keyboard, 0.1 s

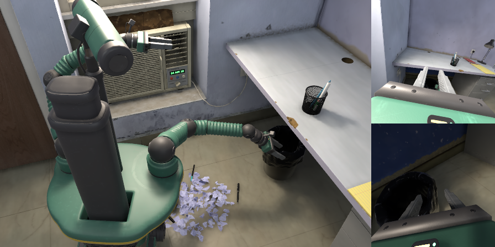R 499 1340 1218, 76 65 5, -1 9 -100, 68. L -85 752 1347, 98 18 10, 10 0 -99, 32. Camera 1628, -1 68 74, 100 1 0

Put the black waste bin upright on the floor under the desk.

R> a16 r15 s1
